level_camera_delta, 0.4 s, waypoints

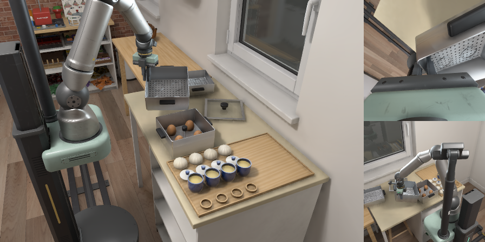R -175 639 1348, -1 100 2, 95 2 -32, 11. Base. Camera 837, 0 55 84, 100 1 0

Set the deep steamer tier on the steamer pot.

R548495444498536499489 B500500500
